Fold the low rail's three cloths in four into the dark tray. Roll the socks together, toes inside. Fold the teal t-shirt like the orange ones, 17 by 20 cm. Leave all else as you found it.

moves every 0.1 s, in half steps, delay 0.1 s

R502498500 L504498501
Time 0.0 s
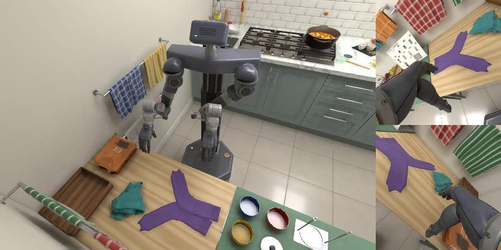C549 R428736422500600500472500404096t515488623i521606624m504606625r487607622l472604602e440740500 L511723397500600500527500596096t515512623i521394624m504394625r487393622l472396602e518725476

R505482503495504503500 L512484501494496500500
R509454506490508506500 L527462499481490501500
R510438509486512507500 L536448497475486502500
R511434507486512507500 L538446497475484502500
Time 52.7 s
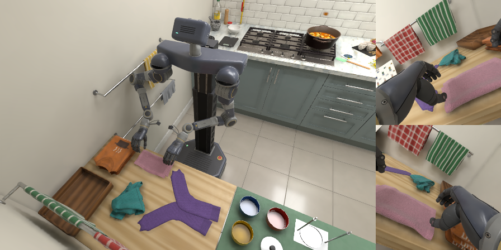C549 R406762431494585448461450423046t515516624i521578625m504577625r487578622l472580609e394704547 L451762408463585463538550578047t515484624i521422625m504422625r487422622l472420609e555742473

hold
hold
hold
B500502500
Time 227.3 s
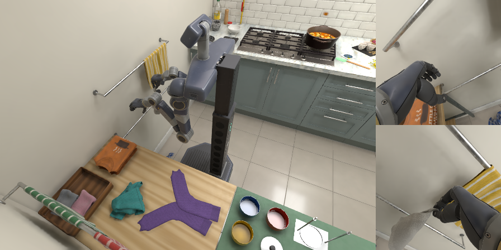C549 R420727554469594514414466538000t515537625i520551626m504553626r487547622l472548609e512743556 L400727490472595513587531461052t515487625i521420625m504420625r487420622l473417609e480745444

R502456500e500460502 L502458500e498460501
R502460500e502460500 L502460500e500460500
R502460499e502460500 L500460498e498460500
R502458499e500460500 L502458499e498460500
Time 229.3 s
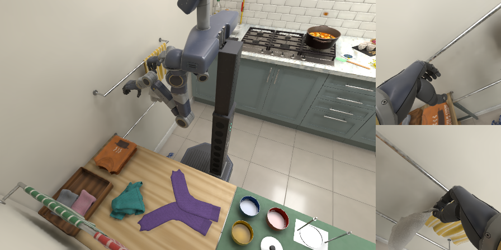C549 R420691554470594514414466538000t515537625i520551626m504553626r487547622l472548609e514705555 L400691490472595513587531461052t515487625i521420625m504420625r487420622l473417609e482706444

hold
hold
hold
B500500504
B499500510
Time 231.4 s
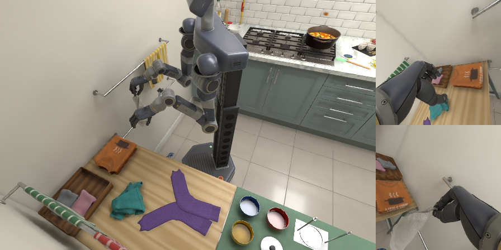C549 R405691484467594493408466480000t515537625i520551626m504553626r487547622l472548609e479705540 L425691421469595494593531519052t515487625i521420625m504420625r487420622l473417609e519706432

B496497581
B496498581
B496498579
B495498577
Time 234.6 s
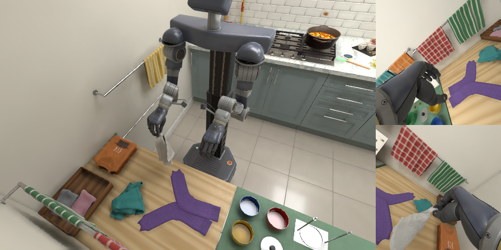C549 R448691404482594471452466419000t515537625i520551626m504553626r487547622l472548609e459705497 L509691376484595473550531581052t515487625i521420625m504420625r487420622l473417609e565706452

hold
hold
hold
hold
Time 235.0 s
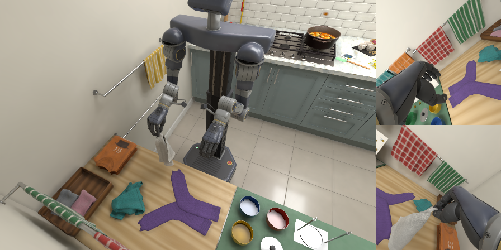C549 R448691404482594471452466419000t515537625i520551626m504553626r487547622l472548609e459705497 L509691376484595473550531581052t515487625i521420625m504420625r487420622l473417609e565706452

hold
hold
hold
hold
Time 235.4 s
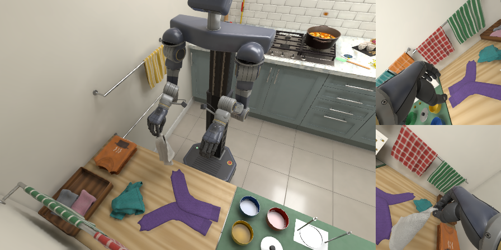C549 R448691404482594471452466419000t515537625i520551626m504553626r487547622l472548609e459705497 L509691376484595473550531581052t515487625i521420625m504420625r487420622l473417609e565706452

hold
hold
hold
hold
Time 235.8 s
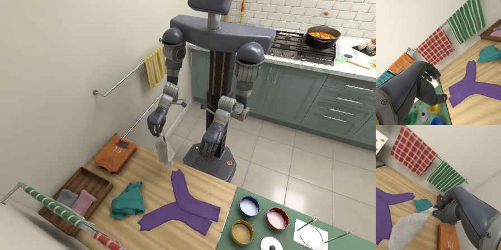C549 R448691404482594471452466419000t515537625i520551626m504553626r487547622l472548609e459705497 L509691376484595473550531581052t515487625i521420625m504420625r487420622l473417609e565706452

hold
hold
hold
hold
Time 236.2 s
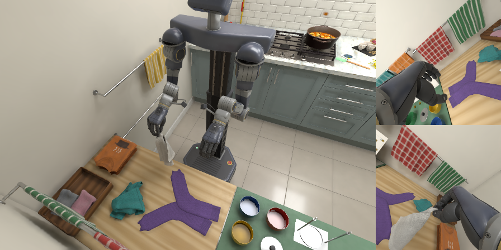C549 R448691404482594471452466419000t515537625i520551626m504553626r487547622l472548609e459705497 L509691376484595473550531581052t515487625i521420625m504420625r487420622l473417609e565706452

hold
hold
hold
hold
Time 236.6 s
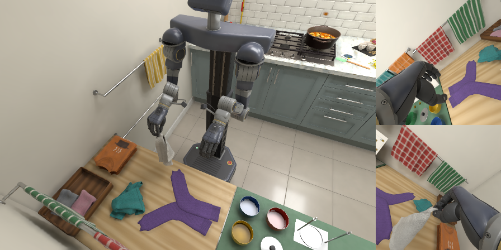C549 R448691404482594471452466419000t515537625i520551626m504553626r487547622l472548609e459705497 L509691376484595473550531581052t515487625i521420625m504420625r487420622l473417609e565706452

hold
hold
hold
hold
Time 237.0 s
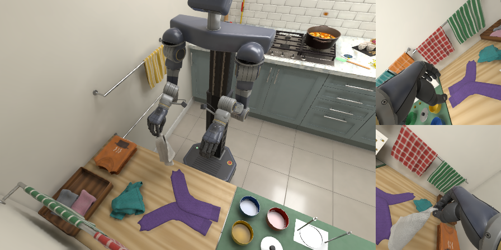C549 R448691404482594471452466419000t515537625i520551626m504553626r487547622l472548609e459705497 L509691376484595473550531581052t515487625i521420625m504420625r487420622l473417609e565706452

hold
hold
hold
hold
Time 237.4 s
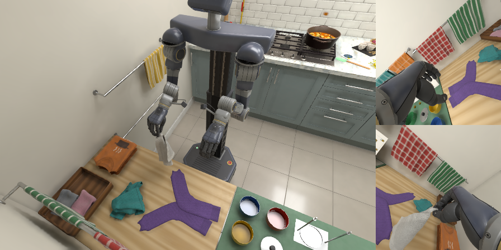C549 R448691404482594471452466419000t515537625i520551626m504553626r487547622l472548609e459705497 L509691376484595473550531581052t515487625i521420625m504420625r487420622l473417609e565706452

hold
hold
hold
hold
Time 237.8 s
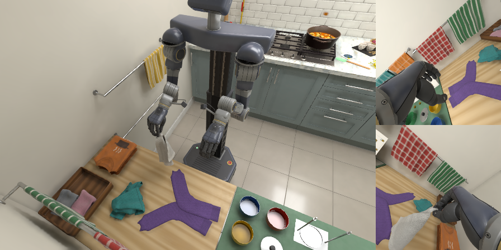C549 R448691404482594471452466419000t515537625i520551626m504553626r487547622l472548609e459705497 L509691376484595473550531581052t515487625i521420625m504420625r487420622l473417609e565706452

hold
hold
hold
hold
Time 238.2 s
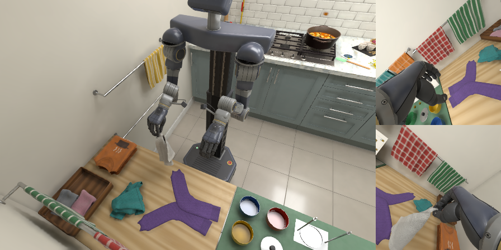C549 R448691404482594471452466419000t515537625i520551626m504553626r487547622l472548609e459705497 L509691376484595473550531581052t515487625i521420625m504420625r487420622l473417609e565706452

hold
hold
hold
hold
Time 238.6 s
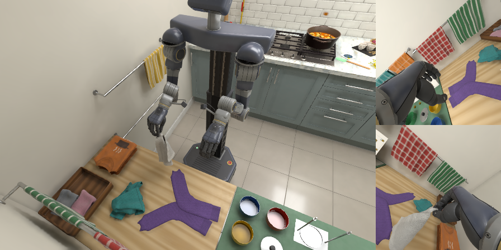C549 R448691404482594471452466419000t515537625i520551626m504553626r487547622l472548609e459705497 L509691376484595473550531581052t515487625i521420625m504420625r487420622l473417609e565706452

hold
hold
hold
hold
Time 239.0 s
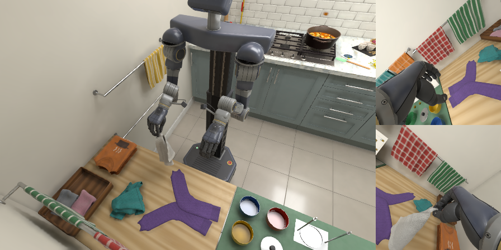C549 R448691404482594471452466419000t515537625i520551626m504553626r487547622l472548609e459705497 L509691376484595473550531581052t515487625i521420625m504420625r487420622l473417609e565706452

hold
hold
hold
hold
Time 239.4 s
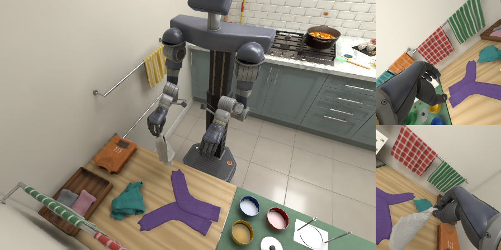C549 R448691404482594471452466419000t515537625i520551626m504553626r487547622l472548609e459705497 L509691376484595473550531581052t515487625i521420625m504420625r487420622l473417609e565706452

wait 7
R496500501500490500500 L486508507509506504500t500495500i500504500m500504500r500504500l500504500
R491500502500478500500 L468518511518512511500t500494500i500505500m500505500r500505500l500505500
R487498501500476500500 L463520509520512511500i500505500m500505500r500505500l499505500
R487498501500476500500 L465520510520512511500t500495500i500505500m500505500r500505500l499505500
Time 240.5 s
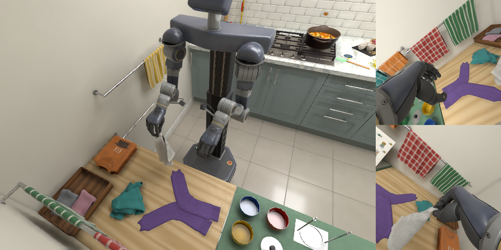C549 R447691404486594470460467414000t515537625i520551626m504553626r487547622l472548609e460705498 L504694377478596483553527581044t515482625i521424625m504424625r487424622l473421609e564706450

R489500501500476500500 L464520511520512511500t500499500i500502500m500502500r500504500l500505500
R489500501498476500500 L464520511522512512500t500495499i500503500m500501500
R489498501498476500500 L464520511522514512500t500497500m500502500
R489498501500474500500 L465522510520514511500t500495499i500503499
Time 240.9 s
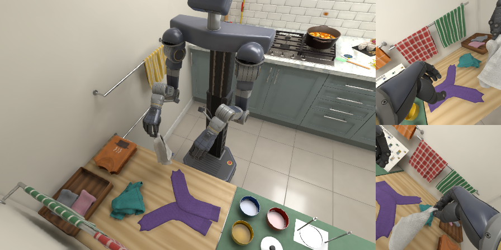C549 R445691403491594467477466409000t515538625i520551626m504553626r487547622l472548609e460705500 L495698380469595501559518579036t515478624i521428625m504427625r487428622l473426609e563706446

R489498501500474500500 L465522510519512513500t499500500i500501500
R489498501500476500500 L464522511519512513500t500501500
R489498501500476500500 L464520511520512511500
R489500501500476500500 L465520510520512511500
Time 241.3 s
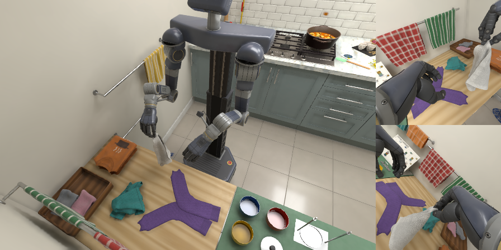C549 R442691403498594466495466406000t515538625i520551626m504553626r487547622l472548609e456704500 L486703383461590519565512575033t515477624i521429625m504429625r487428622l473427609e562706443

R490500499500476500500 L465522510520512511500
R490498499500476500500 L464522511520512511500
R490498499500476498500 L462522511522514512500
R489500501500476498500 L462524511522514512500
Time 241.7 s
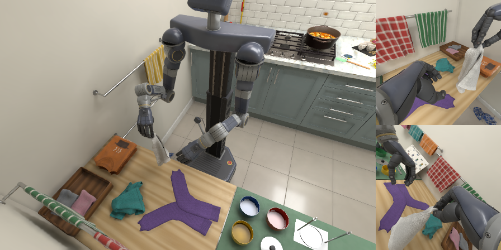C549 R440691403504594467513466407000t515538625i520551626m504553626r487547622l472548609e451703498 L478708385457582537571506570033t515477624i521429625m504429625r487428622l473427609e561706439

R487498501498476500500 L465522510519512513500
R489498501498476500500 L465522510519512513500
R492498500500476500500 L464522511520512511500
R490498499500476500500 L464522511520512511500
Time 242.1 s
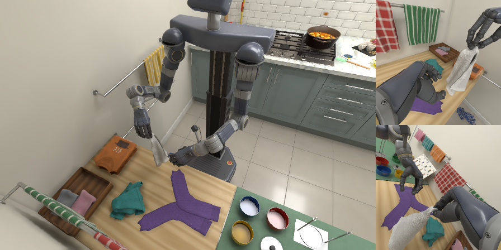C549 R437691402511594468530466411000t515538625i520551626m504553626r487547622l472548609e445701497 L469713388454570554578502563033t515477624i521429625m504429625r487428622l473427609e559705434

R490498499500474500500 L462524511520512511500
R490500499500476500500 L465522510518510511500
L480512505511506507500
R501498502500496500500 L497502503
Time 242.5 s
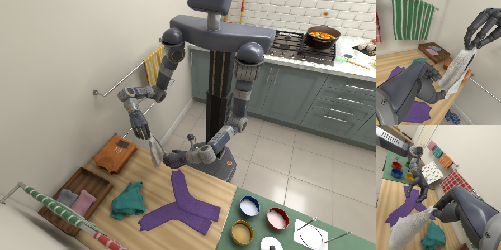C549 R435691402517594470545466418000t515538625i520551626m504553626r487547622l472548609e438697494 L461718390454558568583500556033t515477624i521429625m504429625r487428622l473427609e556703428

L503498503
hold
hold
hold
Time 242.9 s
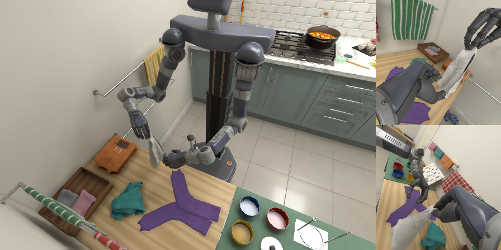C549 R435691402517594470546466418000t515538625i520551626m504553626r487547622l472548609e437697494 L461718391454558568583500556033t515477624i521429625m504429625r487428622l473427609e556703428

R502500499
hold
R503500503
hold
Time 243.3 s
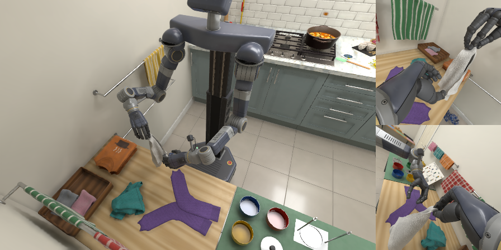C549 R435691402517594470546466418000t515538625i520551626m504553626r487547622l472548609e437697494 L460718390454558568583500556033t515477624i521429625m504429625r487428622l473427609e556703428

hold
hold
hold
hold
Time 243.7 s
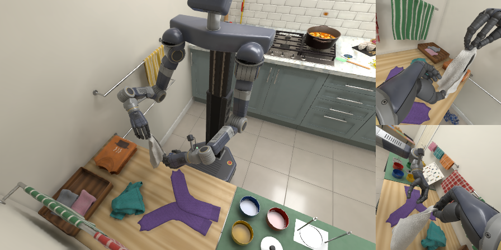C549 R435691402517594470546466418000t515538625i520551626m504553626r487547622l472548609e437697494 L461718390454558568583500556033t515477624i521429625m504429625r487428622l473427609e556703428

hold
R502498500
Re493496502
hold
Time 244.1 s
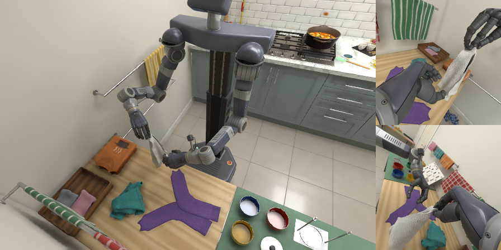C549 R435691402517594470546466418000t515538625i520551626m504553626r487547622l472548609e437697494 L461718390454558568583500556033t515477624i521429625m504429625r487428622l473427609e556703428

hold
hold
hold
hold
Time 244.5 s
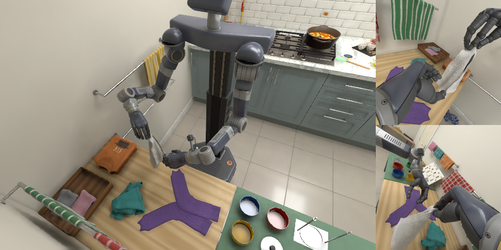C549 R435691402517594470546466418000t515538625i520551626m504553626r487547622l472548609e437696494 L461718390454558568583500556033t515477624i521429625m504429625r487428622l473427609e556703428

hold
hold
hold
hold
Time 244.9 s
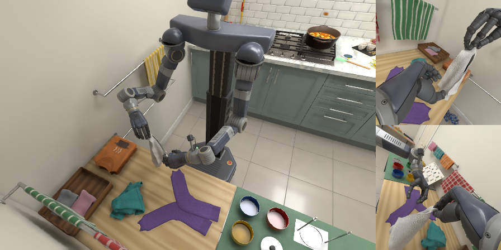C549 R435691402517594470546466418000t515538625i520551626m504553626r487547622l472548609e437696494 L461718390454558568583500556033t515477624i521429625m504429625r487428622l473427609e556703428

hold
hold
hold
hold
